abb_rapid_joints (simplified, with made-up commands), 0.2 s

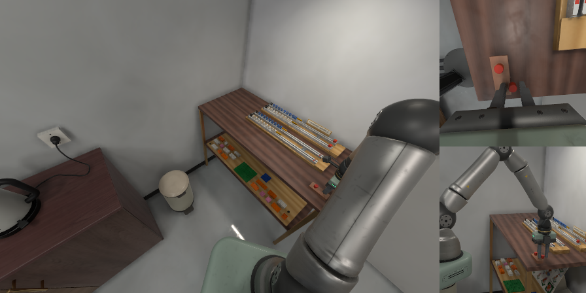R joints 18 39 -13 111 15 33 85, 465 -232 852, 0 0 -100, 81 -59 0, 27. Torso joints 535. Base. Camera 8 171 1544, 63 18 -75, 27 -96 0
MoveAbsJ [18.2,38.6,-13.1,110.5,15.3,32.5,84.9], v10, fine, tool0;
g_MoveTo 27.2;
Set_torso [535.3];
Set_base [0.0,0.0,0.0];

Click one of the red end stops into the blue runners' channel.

g_MoveTo 0.0;
